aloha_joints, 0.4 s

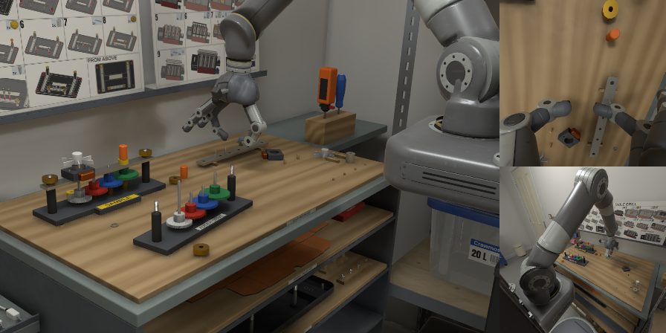R joints 26 40 24 99 -35 49 -5, 639 -73 968, 6 0 -100, 100 2 6, 34, tips 0 -30 158, 30 124 157, 0 27 160, -30 124 157. Torso joints 836. Base. Camera -183 1071 1375, 53 -79 -32, -82 -57 4
[0.445, 0.704, 0.415, 1.722, -0.606, 0.859, -0.093, 0.22, 0.000, -0.030, 0.158, 0.030, 0.124, 0.157, 0.000, 0.027, 0.160, -0.030, 0.124, 0.157, 0.836, 0.000, 0.000, 0.000]

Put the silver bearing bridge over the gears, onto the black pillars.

[0.480, 0.872, 0.362, 1.455, -0.617, 0.957, -0.200, 0.23, 0.000, -0.031, 0.158, 0.030, 0.124, 0.157, 0.000, 0.027, 0.160, -0.030, 0.124, 0.157, 0.836, 0.000, 0.000, 0.000]
